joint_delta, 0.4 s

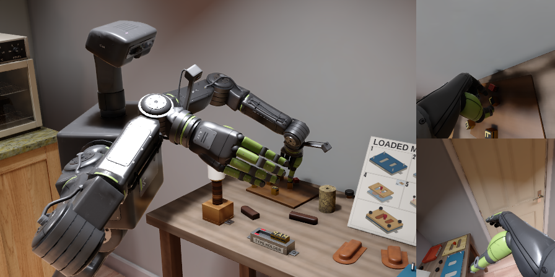R joints 106 76 -59 142 -121 98 -49, 417 -284 442, 77 35 -53, 49 -86 15, 96, tips 15 -12 123, 21 106 124, 4 106 125, -13 107 122, -28 104 102. L joints 100 64 -125 85 64 -87 108, 435 538 55, -22 2 -97, -9 -100 0, 15, tips 15 -26 124, 15 -68 126, 6 -44 74, -10 -40 66, -22 -39 60. Torso joints 448. Base. Camera 493 -1222 810, -18 93 -33, 98 18 -4

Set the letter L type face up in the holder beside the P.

Rt500500500 L455498531488484510506499t500501500i500501500m500500500r500500500l501500499
